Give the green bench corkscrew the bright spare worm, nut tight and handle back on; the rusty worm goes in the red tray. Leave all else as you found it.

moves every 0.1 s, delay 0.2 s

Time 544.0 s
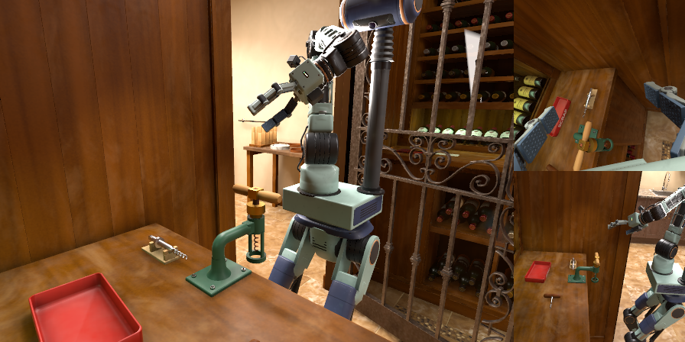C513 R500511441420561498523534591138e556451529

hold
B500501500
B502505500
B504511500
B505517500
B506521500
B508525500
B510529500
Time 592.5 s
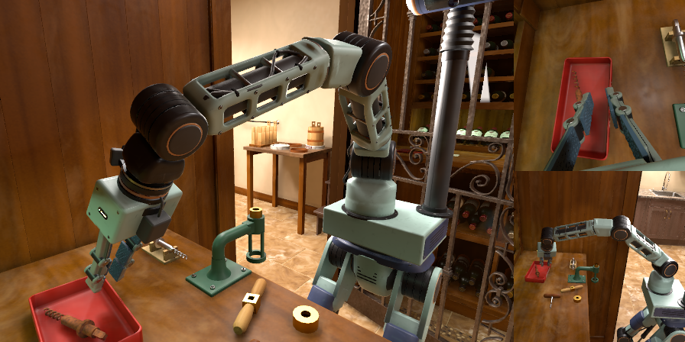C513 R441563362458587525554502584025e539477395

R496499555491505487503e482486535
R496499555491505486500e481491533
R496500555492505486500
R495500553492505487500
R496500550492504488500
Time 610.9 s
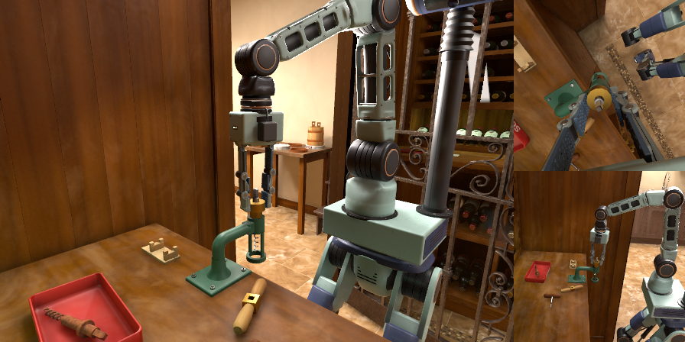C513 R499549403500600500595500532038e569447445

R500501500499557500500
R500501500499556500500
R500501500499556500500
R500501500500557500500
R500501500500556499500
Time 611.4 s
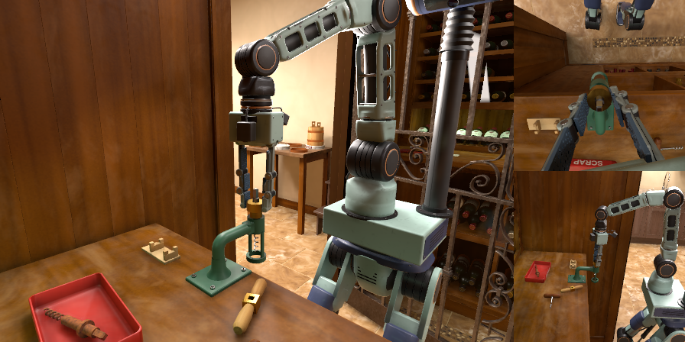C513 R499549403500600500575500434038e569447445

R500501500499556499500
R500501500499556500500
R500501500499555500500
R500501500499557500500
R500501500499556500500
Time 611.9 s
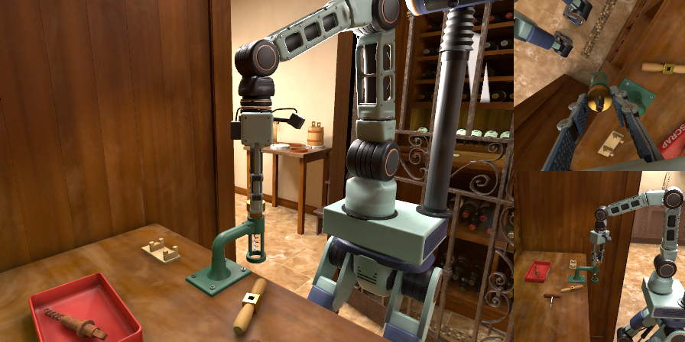C513 R499549403500600500481500402038e569447445

R500501500499556500500
R500501500499556500500
R500501500499556500500
R500501500499557500500
R500501500499556500500
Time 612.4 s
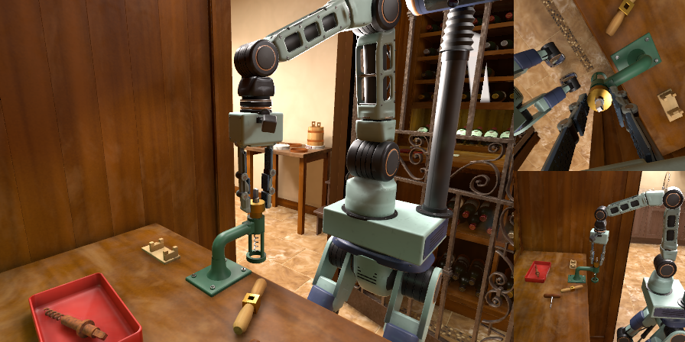C513 R499549403500600501405501467038e569447445

R500501500499553501510
R500501500499533501500
R500501500499508500500
R500500500500479500500
R500499500500456501500
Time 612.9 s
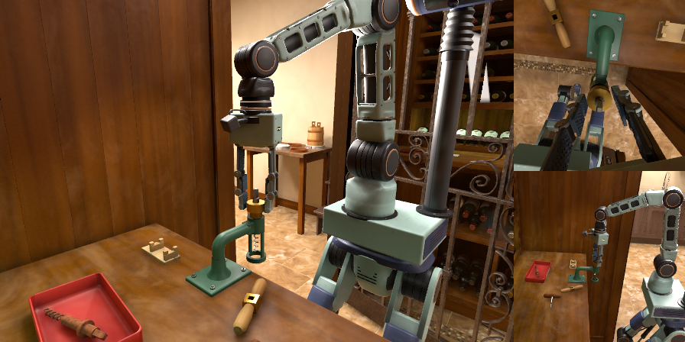C513 R499550403500600500405500532048e569447445

R500499500500446501500
R500500500501444500500
R500500500501443500500
R500500500500443500500
R500500500500445500500
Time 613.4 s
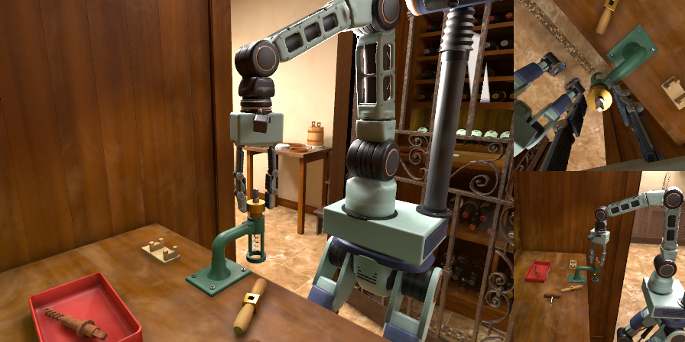C513 R499549403500600500422500437048e569447445

R500500500501444500500
R500500500501444500500
R500500500500445500500
R500500500500443500500
R500500500500443500500
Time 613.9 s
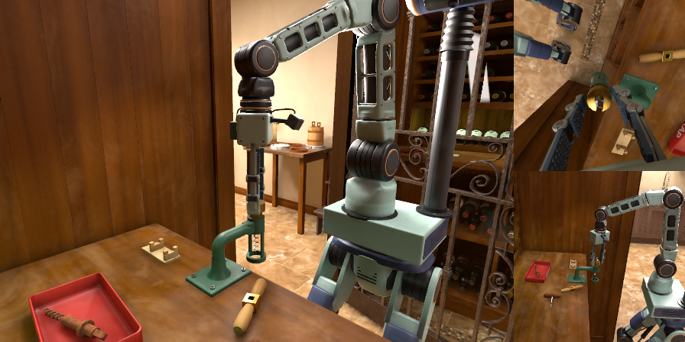C513 R499549403500600500515500401048e569447445

R500500500501444500500
R500500500501444501500
R500500500500444501500
R500500500500444500500
R500500500501443500500
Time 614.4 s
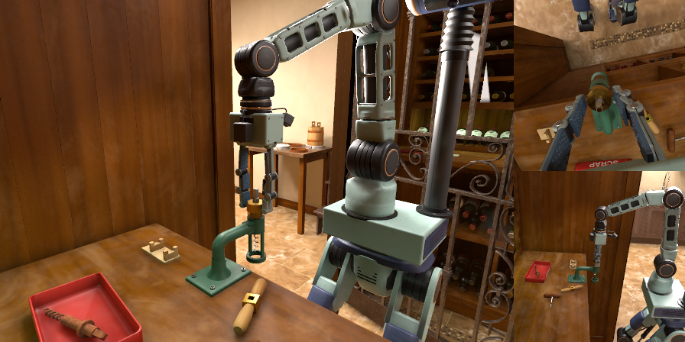C513 R499549403500600500593500464048e569447445

R500500500501444500500
R500500500500444500500
R500500500500444500500
R500500500500443500500
R500499500501443501500
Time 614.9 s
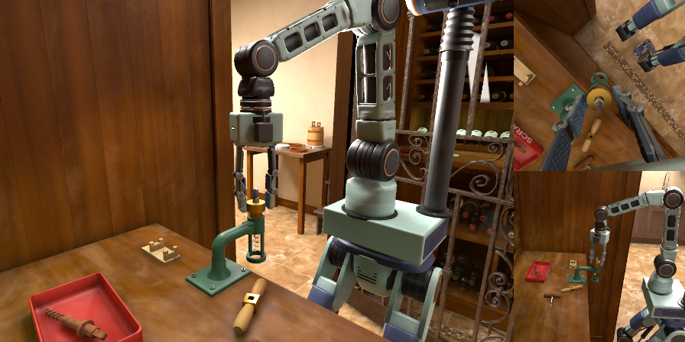C513 R499549403500600500584500554048e569447445

R500500500501443501500
R500500500500447500480
R500500500500467500500
R500500500500487500500
R500500500
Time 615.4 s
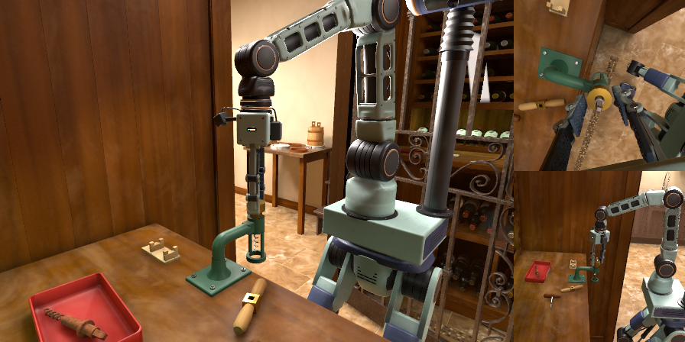C513 R499549403500600500507500600039e569447445

hold
hold
hold
hold
R500500500500523500500
R500500500500547500500
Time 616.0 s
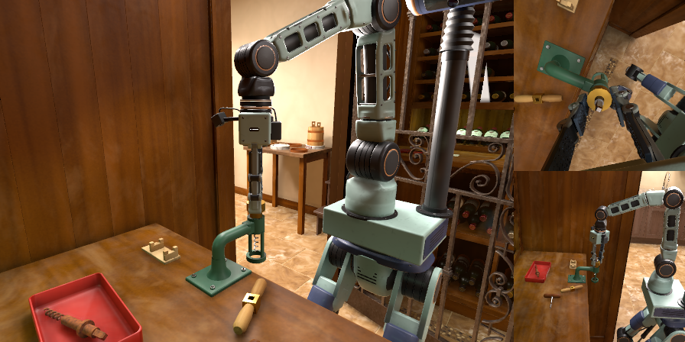C513 R499549403500600500507500600039e569447445

R500500500500555500500
R500500500499556500500
R500500500499556500500
R500500500499557500500
R500500500499557500500
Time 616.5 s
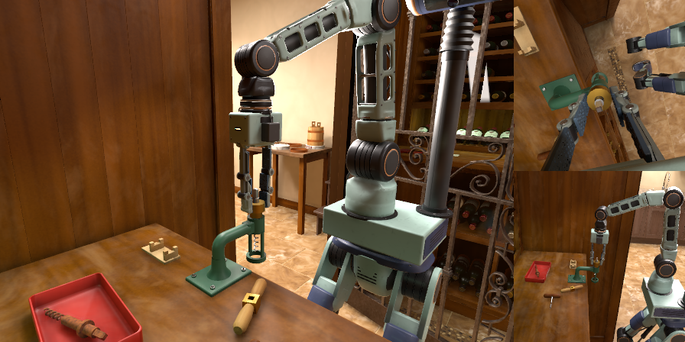C513 R499549403500600501586500552039e569447445

R500500500499555500500
R500500500499556500500
R500500500499557500500
R500500500499556500500
R500500500500556500500
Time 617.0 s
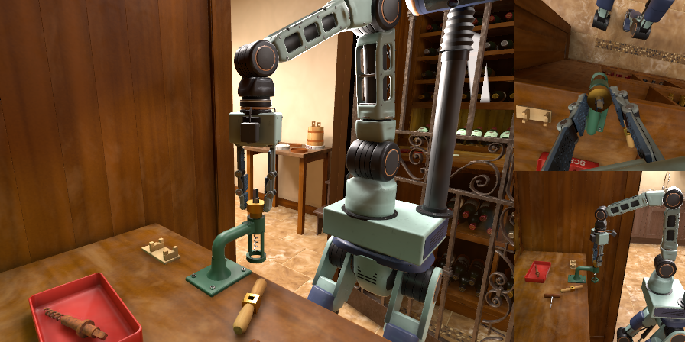C513 R499549403500600500587500451039e569447445

R500500500500555500500
R500500500499555500500
R500500500499556500500
R500500500499557500500
R500500500499556500500
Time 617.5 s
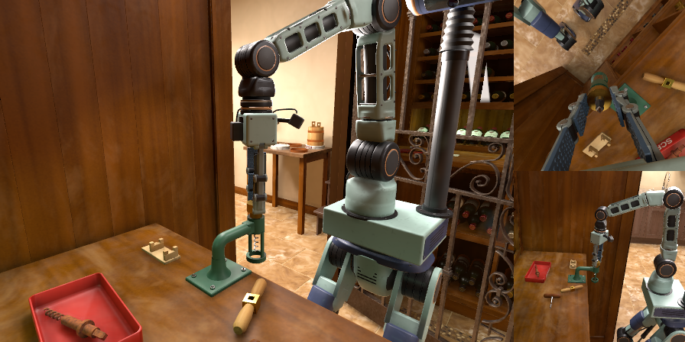C513 R499549403500600501502501400039e569447445

R500500500499555500500
R500500500499556500500
R500500500498557500500
R500500500498556501500
R500500500499555501500
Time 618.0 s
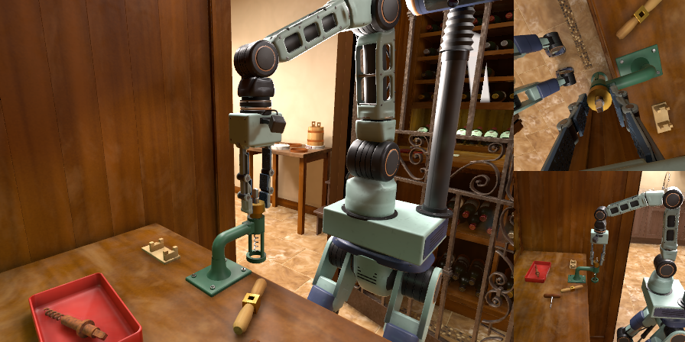C513 R499549403501600501414501449039e569447445

R500500500500556501500
R500500500500552501510
R500500500500533501509
R500500500500509501500
R500500500500479500500
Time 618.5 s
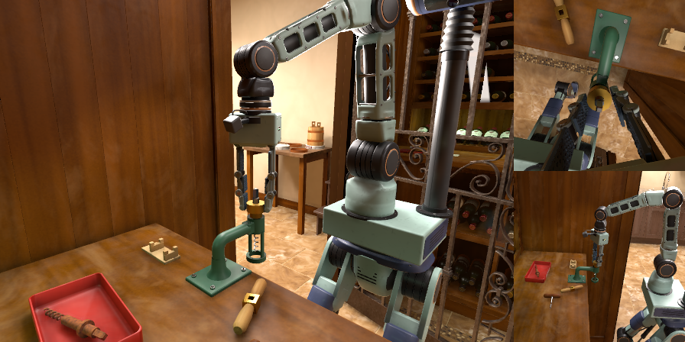C513 R499550403500600500407500536049e569447445

R500500500500456500500
R500500500500445500500
R500500500500444500500
R500500500501444500500
R500500500501444500500
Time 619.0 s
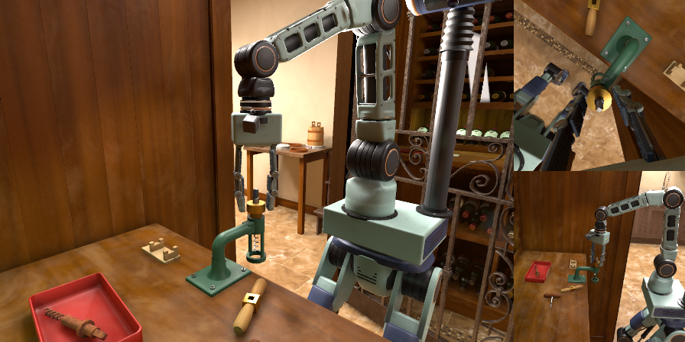C513 R499549403500600500411500455048e569447445

R500500500500444500500
R500500500500444500500
R500500500500444500500
R500500500500444500500
R500500500500443500500
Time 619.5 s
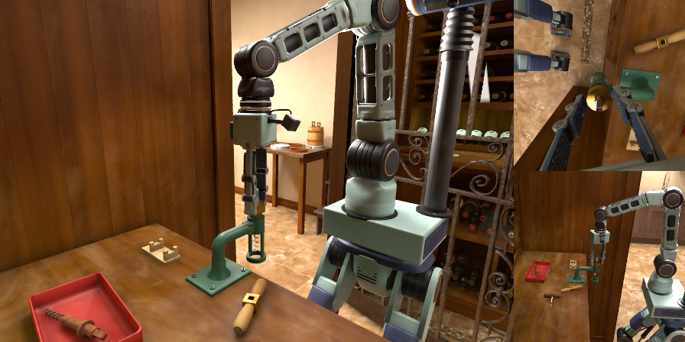C513 R499549403500600500484500401048e569447445

R500500500501444501500
R500500500501445501500
R500500500500444500500
R500500500500444500500
R500500500501444500500
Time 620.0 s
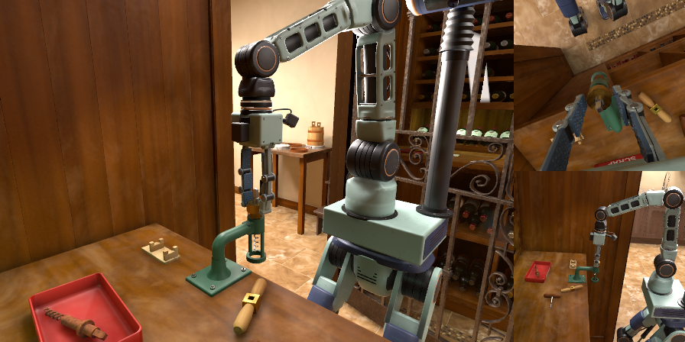C513 R499549403500600500578500437048e569447445

R500500500501443500500
R500500500500444500500
R500500500500444500500
R500500500500445501500
R500500500500444501500
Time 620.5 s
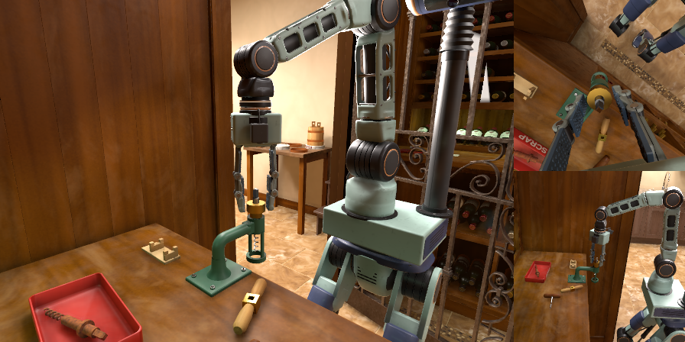C513 R499549403500600500593500536048e569447445

R500500501501444500500
R500500500501445500500
R500500500500448500480
R500500500500466500500
R500500500500488500500
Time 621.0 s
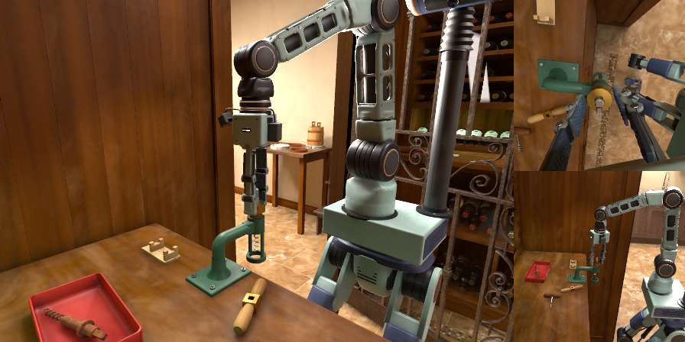C513 R499549403500600500512500599045e569447445

hold
hold
hold
hold
R500500500500523500500
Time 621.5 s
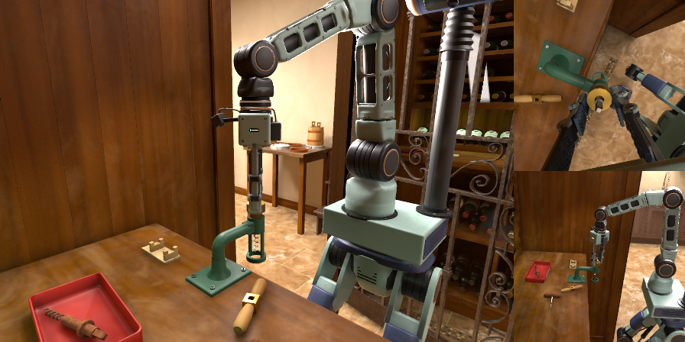C513 R499549403501600500507500600039e569447445

R500500500500547500500
R500500500500556500500
R500500500500556500500
R500500500499556500500
R500500500499557500500
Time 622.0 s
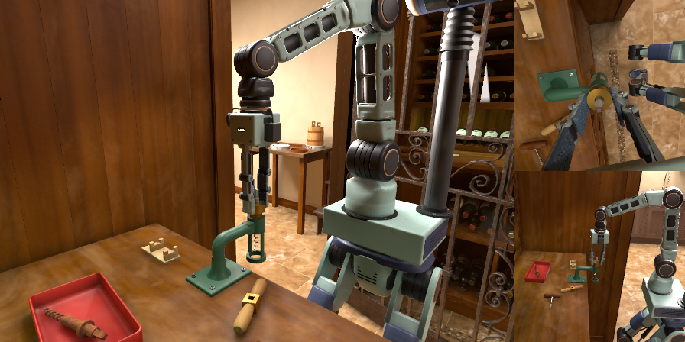C513 R499550403500600500580500560039e569447445

R500500500500556500500
R500500500500556500500
R500500500499556500500
R500500500499557500500
R500500500500556500500
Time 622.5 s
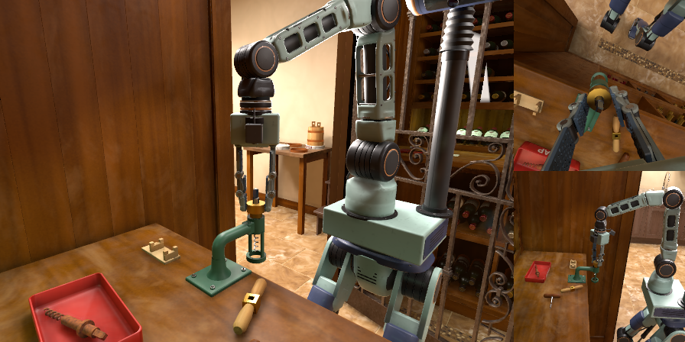C513 R499550403500600500592500462039e569447445

R500500500500557500500
R500500500499556500500
R500500500499557500500
R500500500499557500500
R500500500499556500500
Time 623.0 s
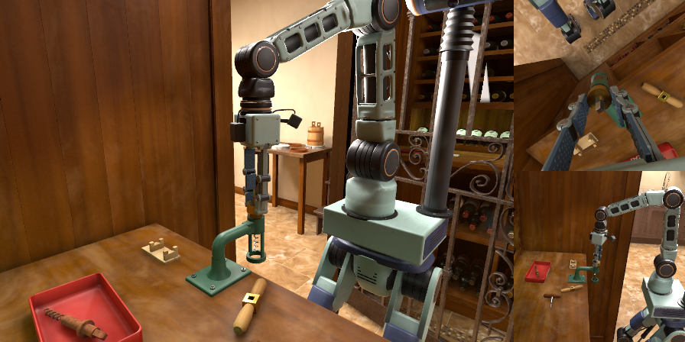C513 R499550403500600501523501403039e569447445

R500500500499556500500
R500500500499557500500
R500500500498556500500
R500500500498557500500
R500500500499556501500
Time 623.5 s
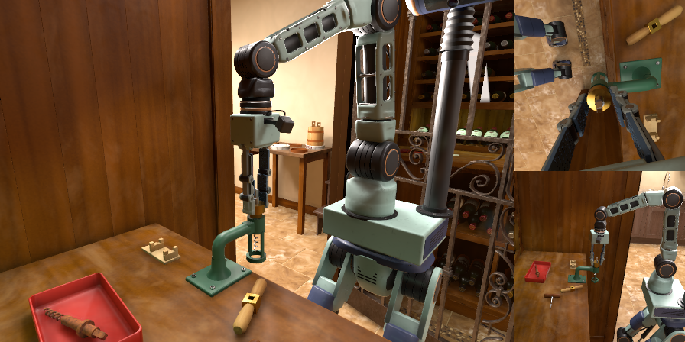C513 R499550403501600500420501440039e569447445

R500500500500555501500
R500500500500556501500
R500500500499553501510
R500500500500533501509
R500500500500509500500
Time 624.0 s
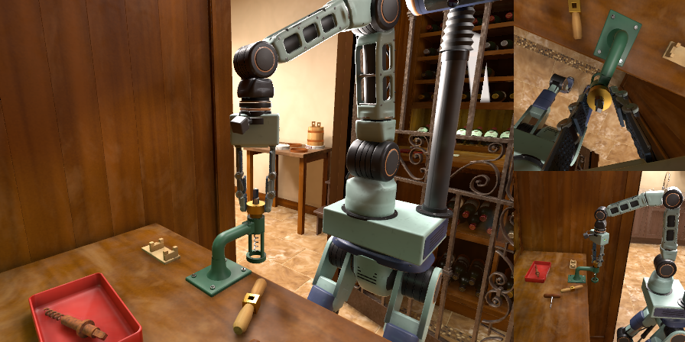C513 R499550403500600500404500527042e569447445

R500500500500479500500
R500500500500456500500
R500500500500445501500
R500500500500444501500
R500500500501443500500
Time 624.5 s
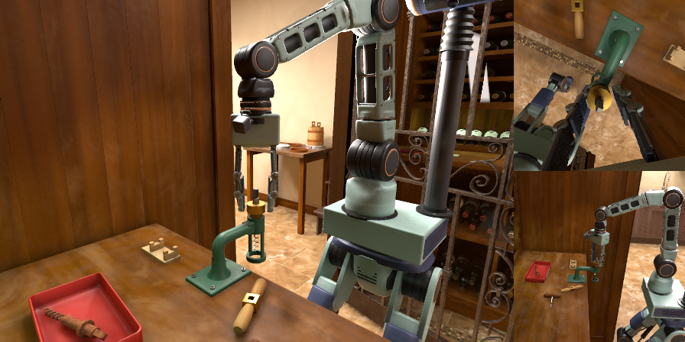C513 R499550403500600500401500485048e569447445

R500500500501444500500
R500501500501443500500
R500500500500445500500
R500500500500445500500
R500500500500443500500
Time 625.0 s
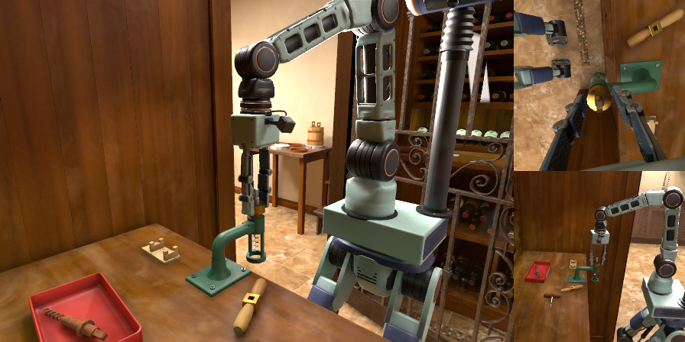C513 R499550403500600500464500407048e569447445

R500500500501444500500
R500500500501445500500
R500500500500443500500
R500500500500444500500
R500500500500443501500
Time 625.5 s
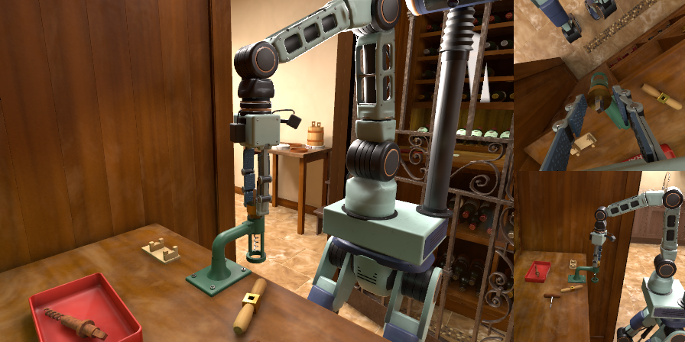C513 R499550403500600500571500429048e569447445

R500500500501444501500
R500500500501444500500
R500500500501443500500
R500500500500444500500
R500500500500444500500
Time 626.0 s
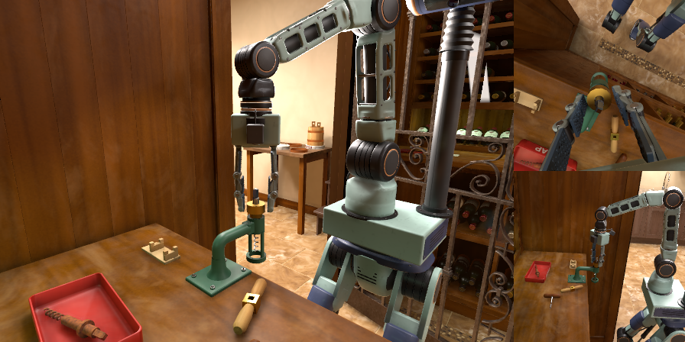C513 R499550403500600500599500515048e569447445

R500500500500444500500
R500500500501444500500
R500500500501445501500
R500500500500448500480
R500500500500466500500
